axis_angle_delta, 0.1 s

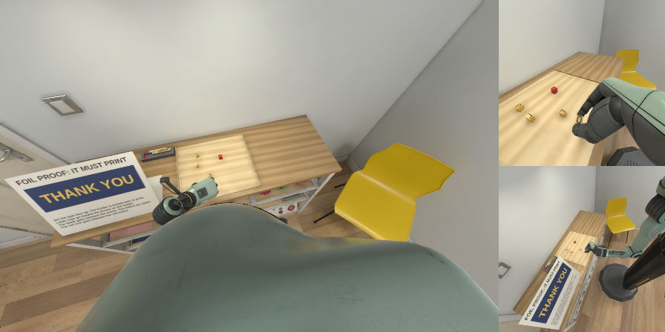R 479 51 84, 54 7 -84, 8 -100 -2, 6, tips 19 37 149, 21 71 151, 8 53 80, -13 50 71. Base. Camera 94 -24 791, 49 -18 -85, -35 -94 0

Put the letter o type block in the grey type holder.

position: 3.2 2.5 1.3; rotation: 0.11 0.00 0.99 8.9; gripper: 0.0; thumb: 0.1 0.8 -0.2; index: 0.1 -0.8 -0.2; middle: 0.0 0.0 -0.1; ring: 0.0 0.1 -0.2
base: 0.0 0.0 0.0
